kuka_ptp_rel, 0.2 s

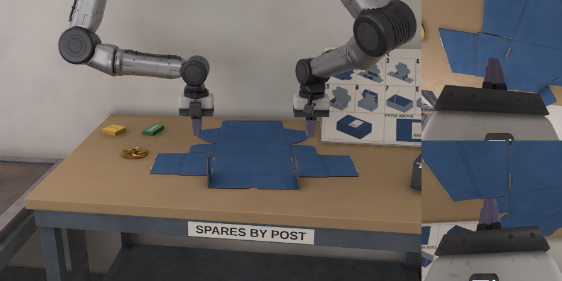R joints -25 47 -37 116 18 -66 26, 145 -290 85, 0 0 -100, -39 92 0, 0. L joints -21 16 -68 107 -14 -84 92, 21 4 85, -1 0 -100, 39 -92 0, 0. Torso joints 610. Base. Camera -1282 -699 622, 83 42 -36, 45 -89 -1

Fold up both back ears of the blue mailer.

R: PTP_REL {A1 6.24, A2 -1.48, A3 -0.03, A4 -6.43, A5 4.85, A6 0.62, A7 -4.63}
R: GRIP(0.4)
L: PTP_REL {A1 1.41, A2 4.70, A3 2.71, A4 0.39, A5 4.04, A6 3.59, A7 -1.45}
L: GRIP(0.1)
